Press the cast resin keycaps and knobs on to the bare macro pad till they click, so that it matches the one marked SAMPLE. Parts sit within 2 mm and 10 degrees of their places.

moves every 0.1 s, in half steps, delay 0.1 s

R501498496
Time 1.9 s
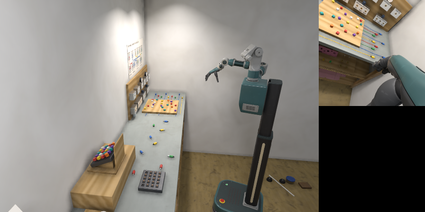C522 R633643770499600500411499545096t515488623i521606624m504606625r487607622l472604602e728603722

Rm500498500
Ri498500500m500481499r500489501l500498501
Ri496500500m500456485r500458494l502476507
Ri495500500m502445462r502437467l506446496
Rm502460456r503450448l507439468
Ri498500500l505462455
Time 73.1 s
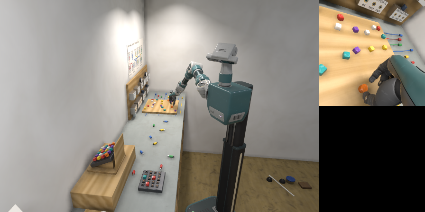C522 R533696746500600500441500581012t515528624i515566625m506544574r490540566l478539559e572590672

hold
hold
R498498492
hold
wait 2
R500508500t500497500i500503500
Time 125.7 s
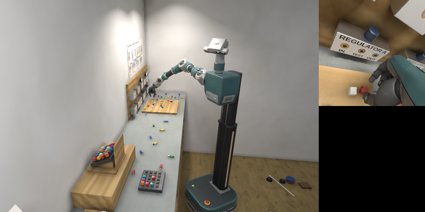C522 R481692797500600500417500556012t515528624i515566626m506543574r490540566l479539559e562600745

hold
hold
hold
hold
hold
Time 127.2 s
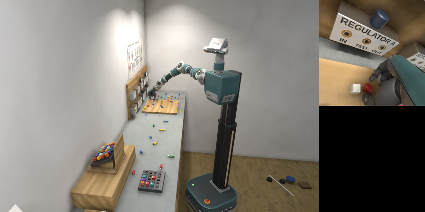C522 R481702798500600500417500556016t515525624i515569626m506544574r490540566l479539559e558606746

hold
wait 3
R502496493
R502496491
hold
hold
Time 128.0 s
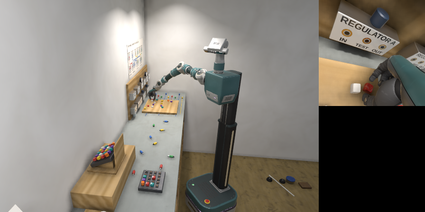C522 R481702798500600500417500556016t515525624i515569626m506544574r490540566l479539559e557606746

hold
Rt500505500i500495500
hold
Rt500505500i500494500
Rt500504500i500494500
Rt500504500i501493500
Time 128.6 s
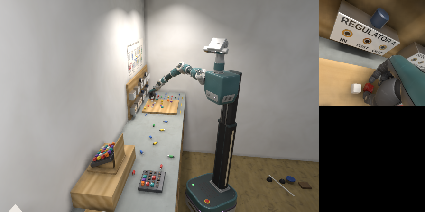C522 R481702798500600500417500556010t515529624i515565626m506544574r490540566l479539559e557606746

Rt500504500i501492499
Rt500499500i501495499
Rt501506498i501491497m500500499l500500499
Rt501513496i502486495m500500497r500500497l500500497
Rt502519494i503483494l501500497
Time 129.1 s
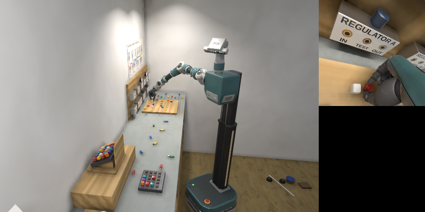C522 R481702798500600500417500556006t515531625i516560626m506544574r490540566l478539559e557606746

R502492493m500500497r500500497
R502486493m500500497r500500497l501501498
R503474495m500500497l501501498
R503464495m500500497r500500497l500500498
R505466495m500500497r500501497l500500498
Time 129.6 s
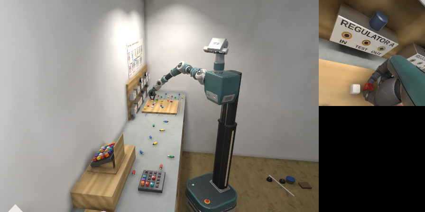C522 R481700798500600500417500556004t515532624i516559626m506544569r490540561l479540555e559605746

hold
Rm500500497r500501498l500501498
R500498494
Rm500500497r500501498l500501498
R503488489500498500500
